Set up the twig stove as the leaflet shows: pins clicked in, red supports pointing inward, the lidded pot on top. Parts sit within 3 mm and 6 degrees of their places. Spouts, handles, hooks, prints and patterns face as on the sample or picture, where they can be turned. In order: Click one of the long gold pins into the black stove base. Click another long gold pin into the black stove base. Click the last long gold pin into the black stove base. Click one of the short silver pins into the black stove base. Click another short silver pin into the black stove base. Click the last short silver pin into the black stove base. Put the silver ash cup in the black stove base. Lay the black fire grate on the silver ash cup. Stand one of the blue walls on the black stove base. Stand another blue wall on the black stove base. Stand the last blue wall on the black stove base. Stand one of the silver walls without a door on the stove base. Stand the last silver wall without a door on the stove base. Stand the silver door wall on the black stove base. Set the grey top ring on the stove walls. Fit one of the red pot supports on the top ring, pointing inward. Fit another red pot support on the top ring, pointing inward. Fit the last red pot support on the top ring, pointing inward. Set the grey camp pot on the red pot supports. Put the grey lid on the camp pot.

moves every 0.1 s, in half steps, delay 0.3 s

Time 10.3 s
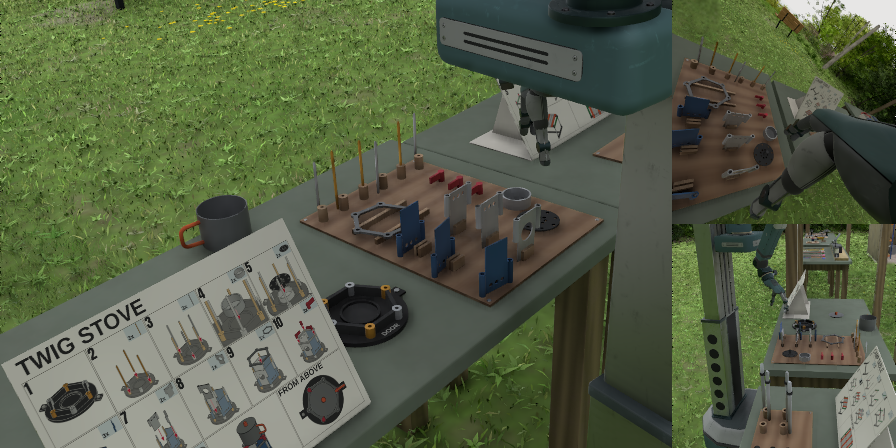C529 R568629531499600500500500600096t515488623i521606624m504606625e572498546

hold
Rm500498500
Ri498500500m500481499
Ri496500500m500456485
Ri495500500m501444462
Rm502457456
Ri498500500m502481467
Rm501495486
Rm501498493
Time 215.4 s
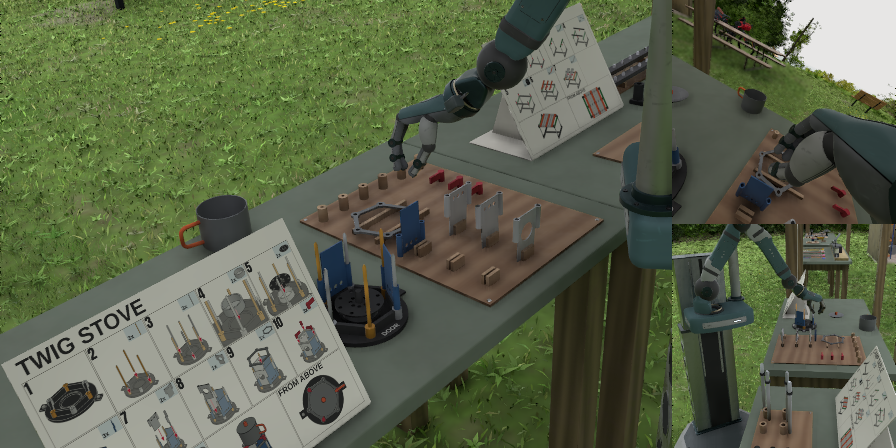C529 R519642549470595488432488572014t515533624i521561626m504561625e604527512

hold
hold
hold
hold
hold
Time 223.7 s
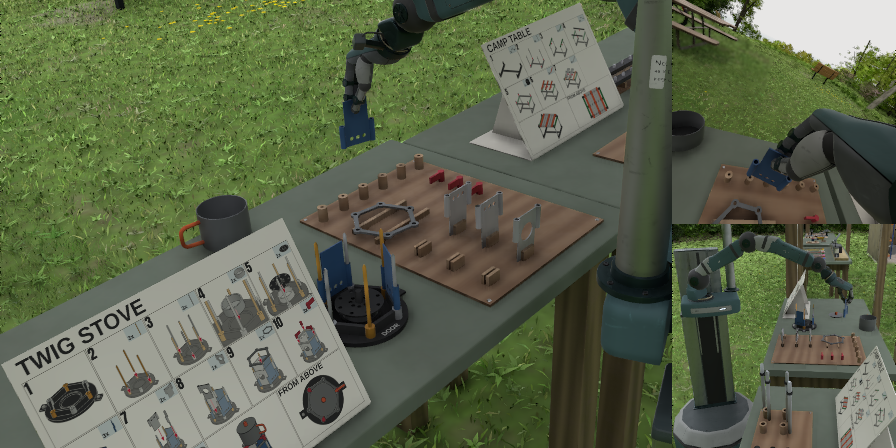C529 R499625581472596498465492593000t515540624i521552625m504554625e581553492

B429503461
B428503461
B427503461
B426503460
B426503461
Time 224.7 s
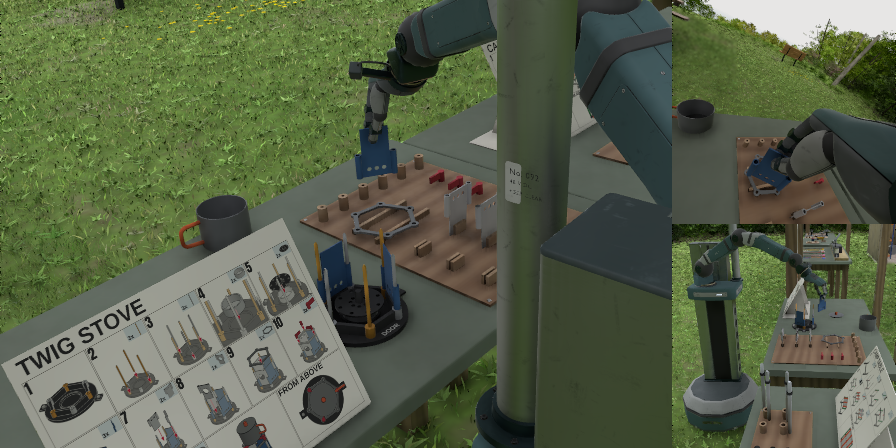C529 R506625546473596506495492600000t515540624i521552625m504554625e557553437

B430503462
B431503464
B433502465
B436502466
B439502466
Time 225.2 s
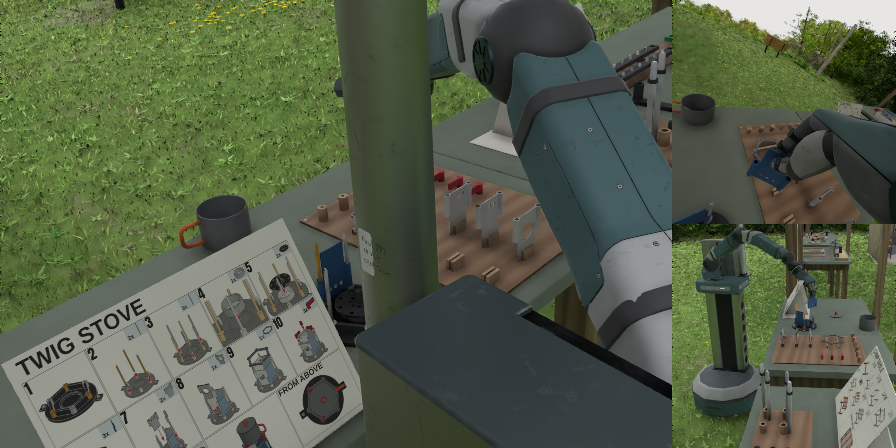C529 R505625528474596511510492599000t515540624i521552625m504554625e539553413

B441502467
B444502470
B447502472
B451502474
B454502476
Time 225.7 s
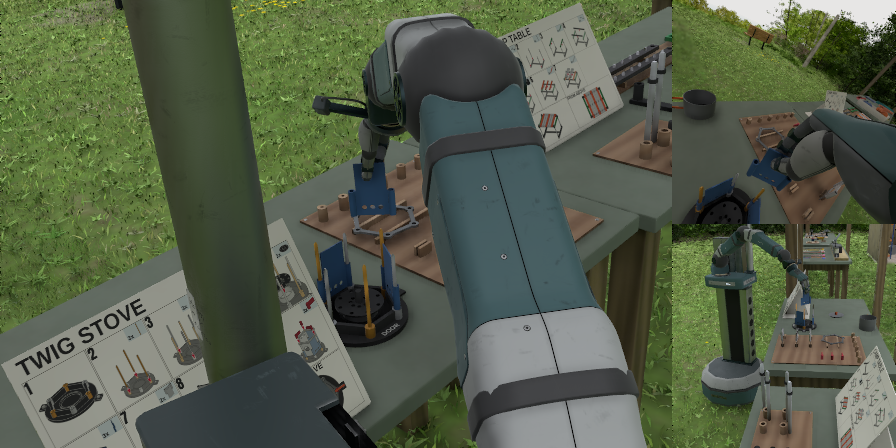C529 R502625512476596514523492597000t515540624i521552625m504554625e521553393

B458501479
Rt500507498m500497498 B463501481
R500500500 B467501483
R500500500 B471501485
R498500500 B476501489
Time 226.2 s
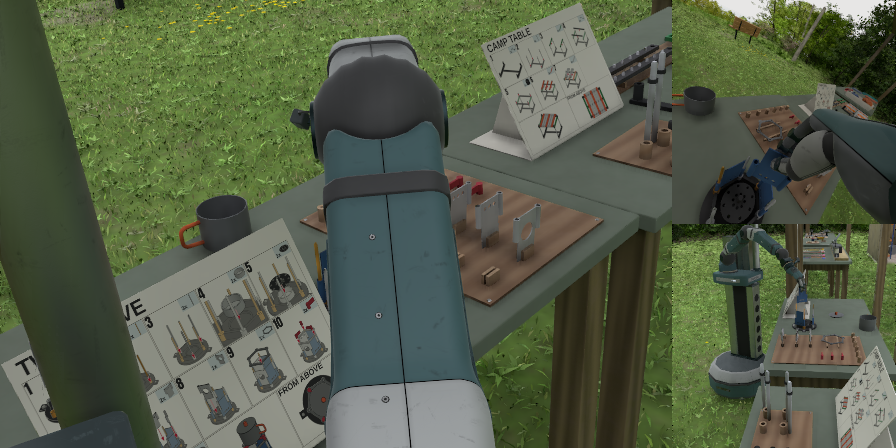C529 R498625501477596516532492594000t515540624i521552625m504554625e505553381

B480501491
B485501494
B490501496
B495501497
hold
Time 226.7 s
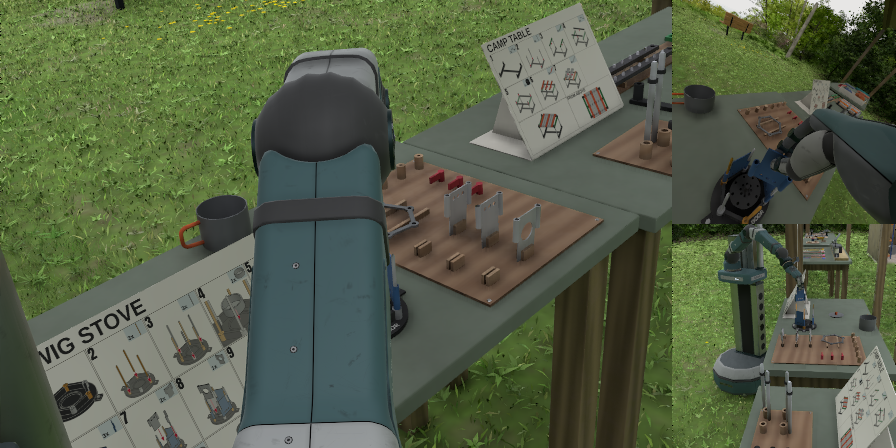C529 R496625495478596517537492593000t515539624i521552625m504553624e495553374

hold
R497500496 B500500500
R492500491
R487502486500500502500
R485506482498500502500
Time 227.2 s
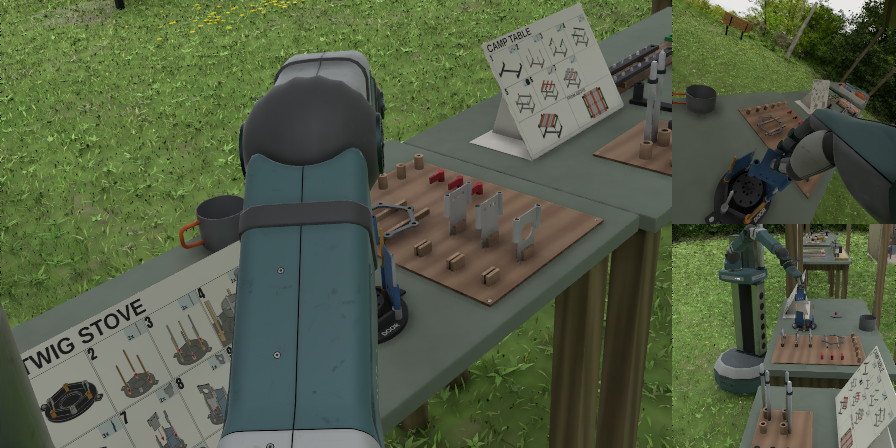C529 R494625495478596517537492592000t515539624i521552625m504553624e493553373

R485512482
R490514488498500502500
R495512493
R498508498t500509497
hold
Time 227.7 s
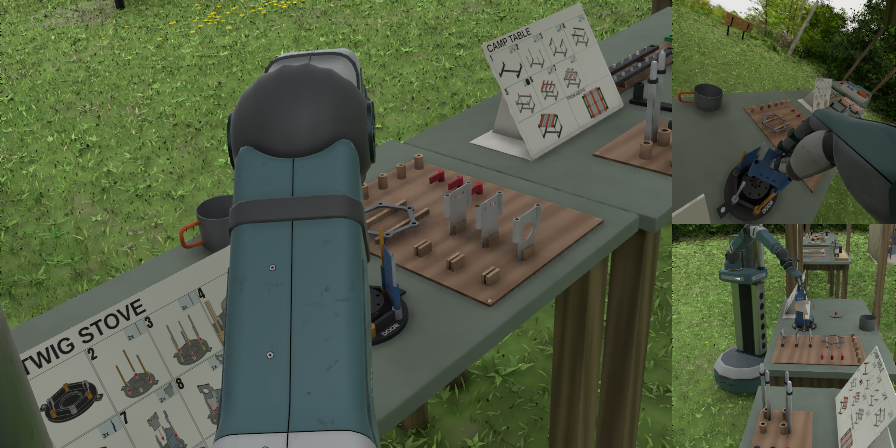C529 R490627491476596517537493593000t515539624i521552625m504553624e491550371

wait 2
R500500498
R500502498500498498500
R500506498
R500514500500498498500
R500520500
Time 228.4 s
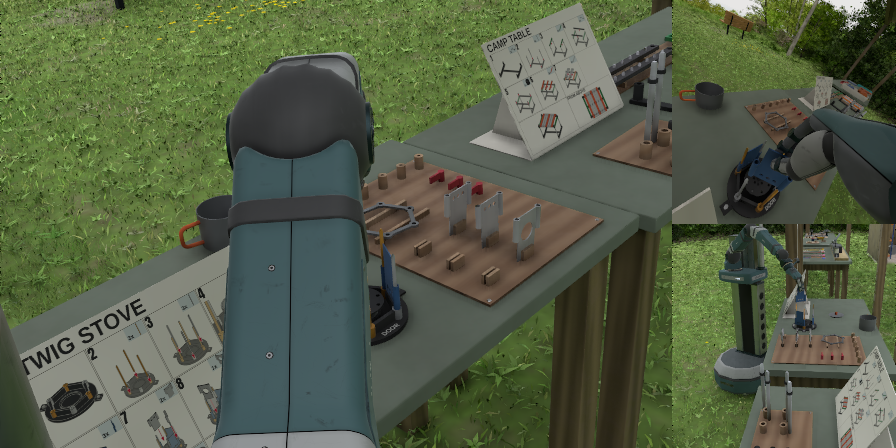C529 R490629490476596516537494593000t515540624i521552625m504553624e491550371

R500522500
R500520498
R500518498
R500514500
R500508500
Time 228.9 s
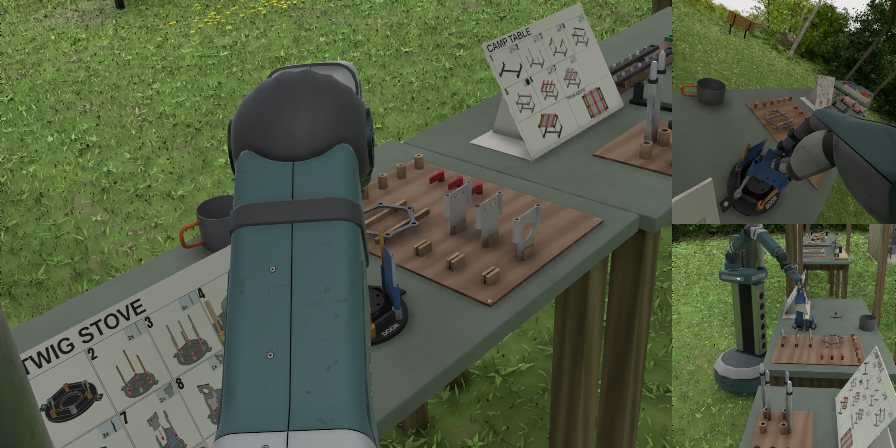C529 R490633490477596516536493593000t515540624i521552625m504553624e491552372

R500502500
hold
hold
R502504500
R502510500
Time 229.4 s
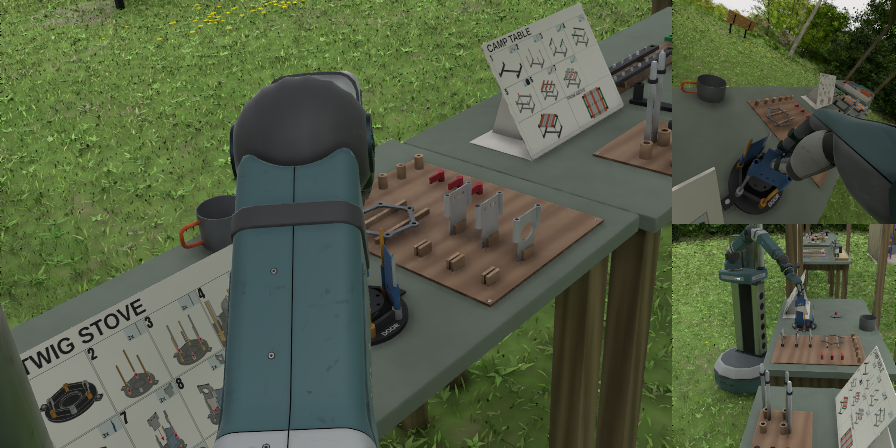C529 R490636490477596516536493593000t515540624i521552625m504554624e491553373

R502522500
R502534500
R500548500
R500556500
R500558500
R502556500
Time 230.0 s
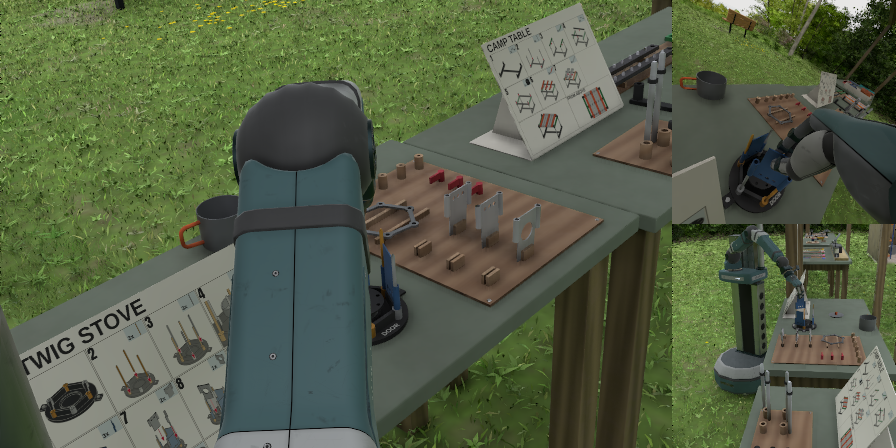C529 R490641490477596516536493593000t515540624i521552625m504554624e491555374

R502546500
R500534498
R500520498
R500512498
hold
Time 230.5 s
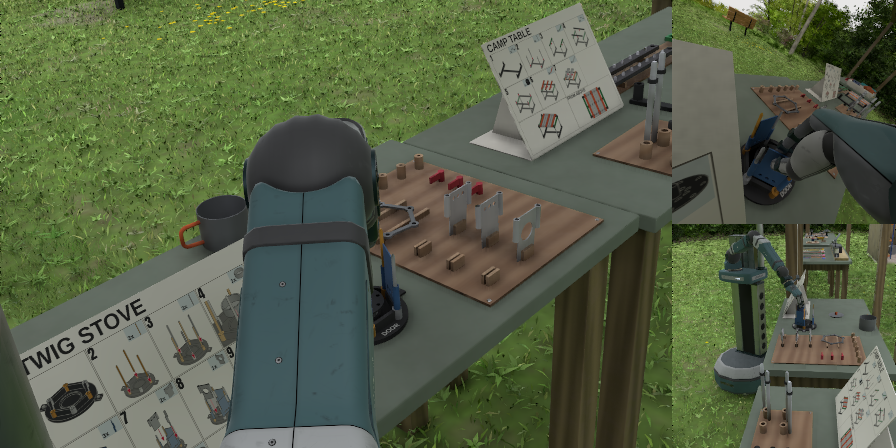C529 R490656490477596516536494593000t515540624i521552625m504554624e492563379

hold
Rt500506498i500495498m500498500
Rt500502499i500498499m500499500
Rt500499500i500501500m500501500
Rt500497500i500503500m500503499
Rt500495500i500505500m500506500
Rt500494500i500509500m500507500
Ri500507500m500505501
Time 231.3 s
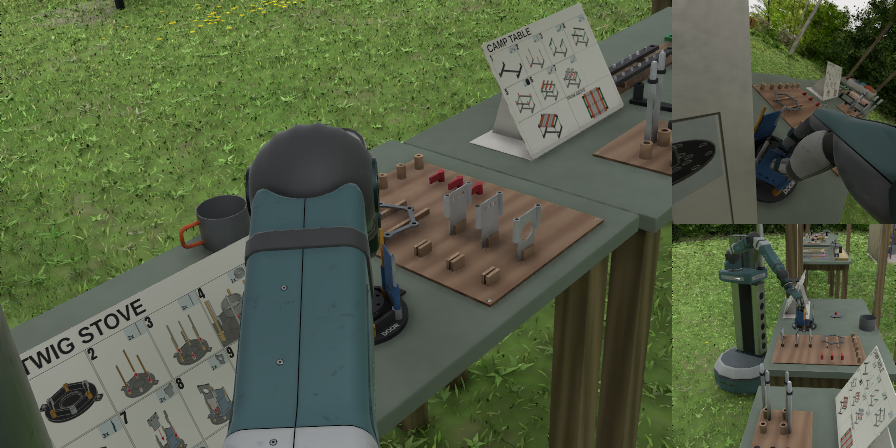C529 R490659490477596516536493593000t515539624i521552625m504554625e492564379

hold
hold
R502494500
R502484500
R500468500
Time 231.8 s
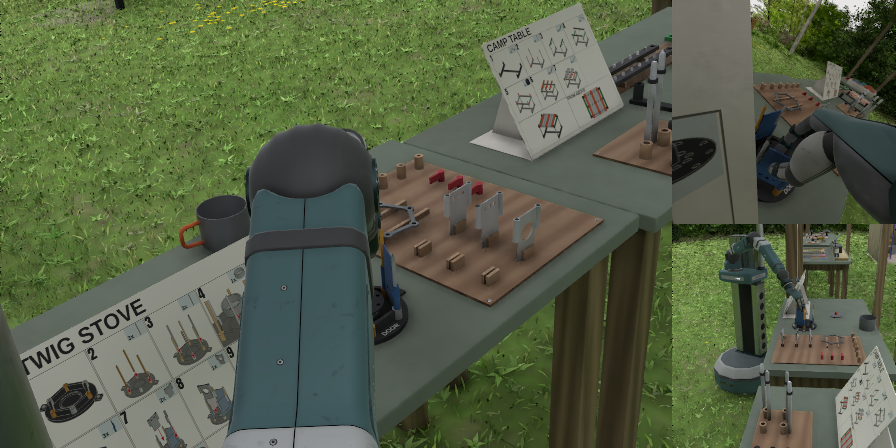C529 R490659490477596516536493593014t514532624i521561625m504561625e492564379

R500452500
R500430498
R499416496498498498500
R498406488499492494500
R496406476500488490500
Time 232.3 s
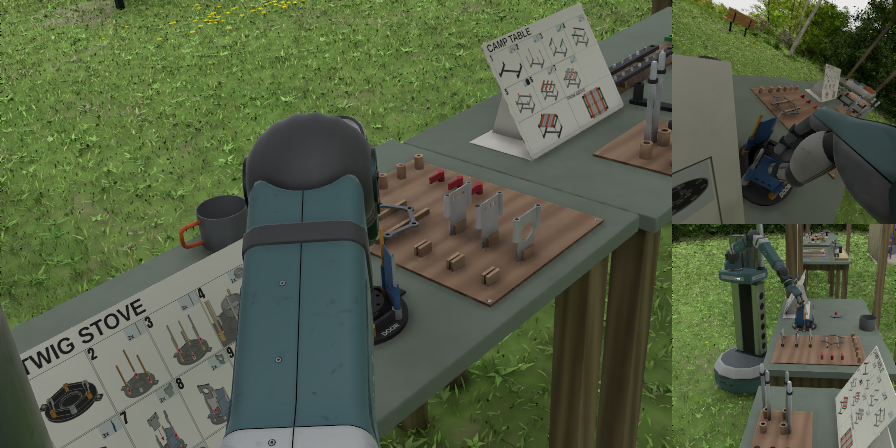C529 R490652490477596516536493593014t515532624i521561625m504561625e492561378

R491424463501482484500
R489448453502476479500
R489470449502474477500
R487486450500474478500
R487496450500474478500
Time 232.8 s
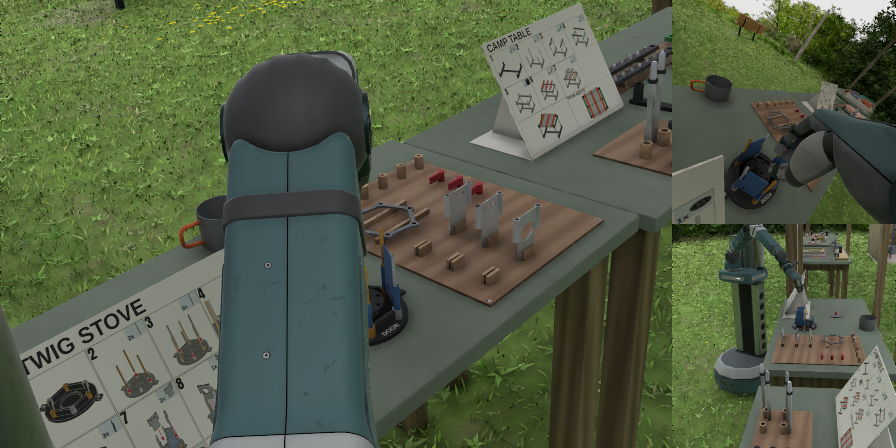C529 R490629485483598514527490596014t515532624i521561625m504561625e491546368

R489500451502474477500
R489504451502474477500
R489508451500476478500
R490514457501480482500
R492518467501484486500
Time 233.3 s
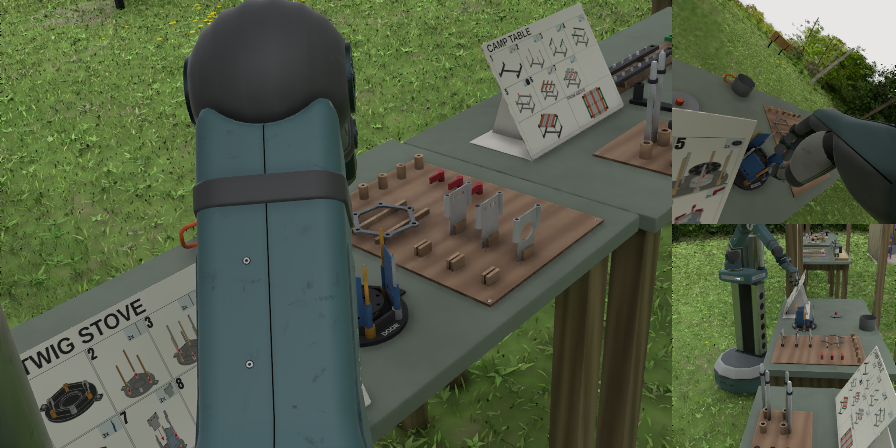C529 R487625472502599515500485599014t515532624i521561625m504561625e489535358

R494518481500490490500
R498514490499496496500
R499508496
hold
R500500500500500500500
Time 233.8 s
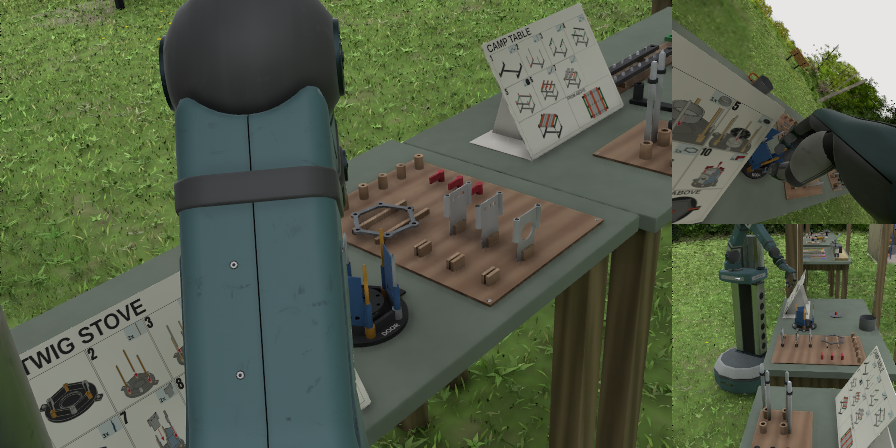C529 R486629462515597518480485597014t515532624i521561625m504561625e488531353

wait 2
B503500501
B509500503
B515500506
B521500508
B528500510
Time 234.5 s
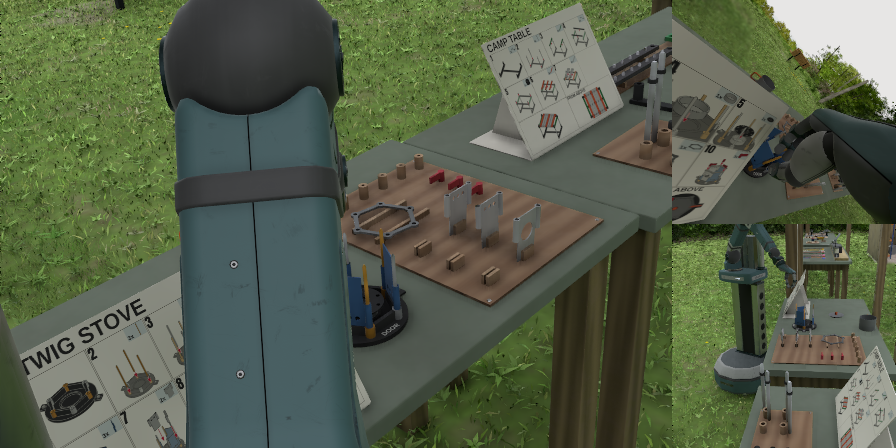C529 R486630462515597518480486597014t515532624i521561625m504561625e489531353

B534500513
B539500515
B544501517
B549501520
B553501521
